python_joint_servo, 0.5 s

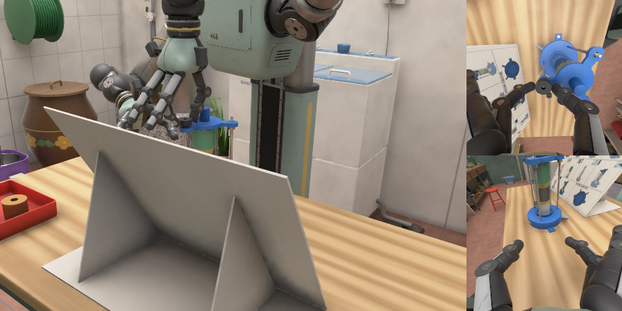R joints 24 28 -36 115 -58 -5 134, 432 93 93, 6 94 -34, 100 -6 0, 70, tips 0 -44 145, 23 103 129, 0 43 146, -23 102 129. L joints -40 135 44 109 -73 29 150, 499 311 210, -1 0 -100, -99 -10 1, 26, tips 0 21 145, 23 -103 129, 0 -22 147, -23 -100 132. Torso joints 648. Camera 969 977 438, -62 -70 -35, -75 66 2
right.servo_j([0.413, 0.493, -0.633, 2.008, -1.009, -0.085, 2.331])
right.gripper.move(0.070)
right.move_thumb(0.000, -0.044, 0.145)
right.move_index(0.023, 0.103, 0.129)
right.move_middle(0.000, 0.043, 0.146)
right.move_ring(-0.023, 0.102, 0.129)
left.servo_j([-0.698, 2.356, 0.769, 1.895, -1.277, 0.514, 2.617])
left.gripper.move(0.026)
left.move_thumb(0.000, 0.021, 0.145)
left.move_index(0.023, -0.103, 0.129)
left.move_middle(0.000, -0.022, 0.147)
left.move_ring(-0.023, -0.100, 0.132)
torso.move(0.648)

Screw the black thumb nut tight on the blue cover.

right.servo_j([0.413, 0.494, -0.632, 2.010, -1.010, -0.086, 2.333])
right.move_thumb(0.000, -0.046, 0.145)
left.servo_j([-0.627, 2.404, 0.658, 1.913, -1.178, 0.549, 1.549])
left.gripper.move(0.005)
left.move_thumb(0.000, 0.001, 0.136)
left.move_index(0.023, -0.092, 0.138)
left.move_middle(0.000, 0.012, 0.132)
left.move_ring(-0.023, -0.090, 0.139)
